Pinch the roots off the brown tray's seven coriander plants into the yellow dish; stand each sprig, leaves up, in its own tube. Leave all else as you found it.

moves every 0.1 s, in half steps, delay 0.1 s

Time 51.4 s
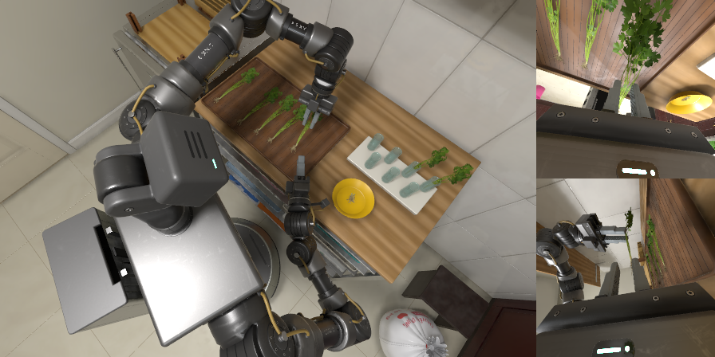C568 R532700350506500600500600500022e561709227 L540702383482593469587500450018e493616412

L508492496500490500500
L503498499500494500500
hold
L500500500
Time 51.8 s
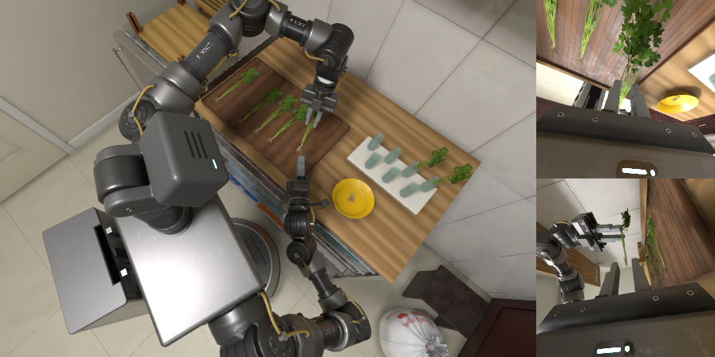C568 R532700350506500600500600500022e561709227 L542699382485593467591500460018e493616412

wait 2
R502498518500500500497
R503498537e509492540
R505496549e507490550
R503498548498500499497
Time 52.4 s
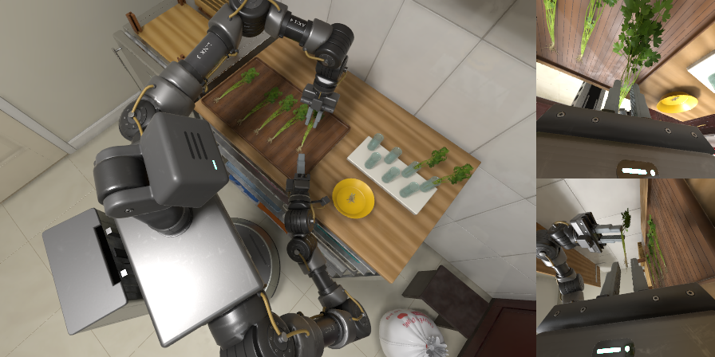C568 R533699353506499600500600501019e561709230 L542699382486593467592500460018e492616412

R502498539
R500498528
R501498513
hold
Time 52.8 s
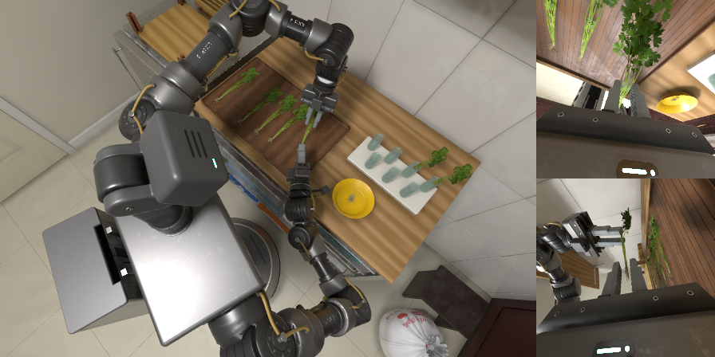C568 R533699361506500600500600500016e562707238 L542699382485593467592500460018e492616412

hold
R500500500500500500497
hold
R500500500500500500497
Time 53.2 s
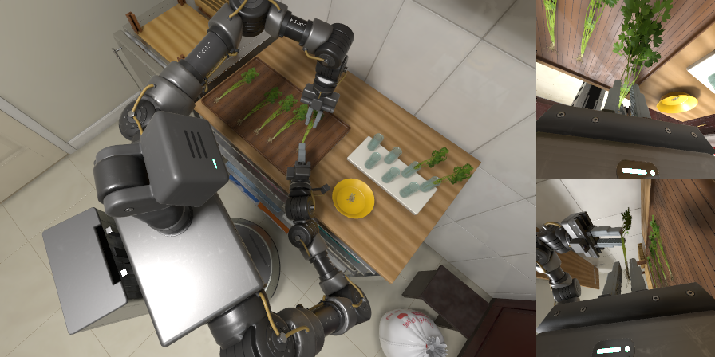C568 R533699362506500600500600500013e562707238 L542699382485593467592500460018e492616412

R500500500500500500497
hold
R498500499500500500497
hold
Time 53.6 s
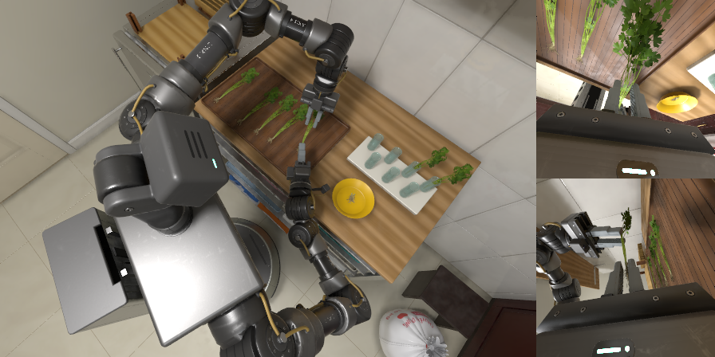C568 R533699362506500600500600500005e562707239 L542699382485593467592500460018e492616412

R498500499500500500497
hold
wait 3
R498500493500500500507 L501500503
R495500485 L506498507
